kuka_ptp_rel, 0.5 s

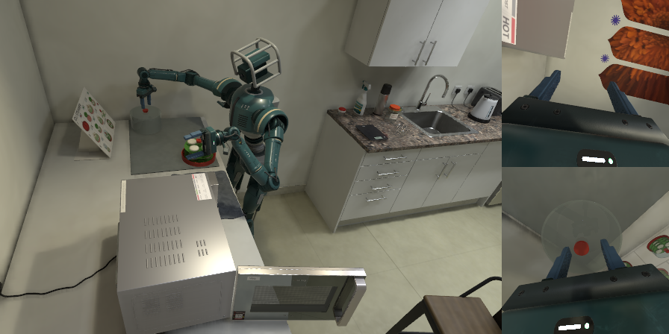R joints 77 75 -66 71 83 -100 -132, 437 -572 1085, -1 0 -100, 81 59 -1, 56. L joints 42 44 -12 125 23 -70 122, 560 291 1309, 100 -2 -9, 9 -2 100, 88. Torso joints 484. Base. Camera 1051 1314 2056, -51 -63 -59, -82 56 11

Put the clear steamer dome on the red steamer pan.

R: PTP_REL {A1 -3.96, A2 -0.62, A3 -0.85, A4 -5.26, A5 -0.03, A6 5.42, A7 -4.79}
R: GRIP(49.6)
L: PTP_REL {A1 -0.10, A2 0.08, A3 0.11, A4 0.02, A5 0.08, A6 0.06, A7 0.00}
